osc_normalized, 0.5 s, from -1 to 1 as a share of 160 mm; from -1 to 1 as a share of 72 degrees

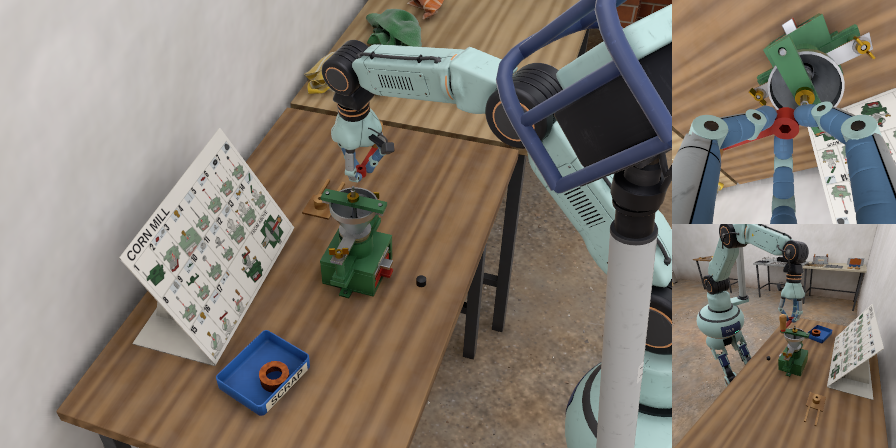R 595 55 1084, 5 -11 -99, 56 83 -6, 18, tips 0 -16 146, 16 9 146, -15 8 146. Base. Camera -318 901 2075, 56 -48 -67, -68 -73 -6

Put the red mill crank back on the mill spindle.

[0.026, 0.096, -0.019, 0.000, 0.000, 0.000, 0.96, 0.000, 0.000, 0.000, 0.000, 0.000, 0.000, 0.000, 0.000, 0.000, 0.000, 0.000, 0.000]
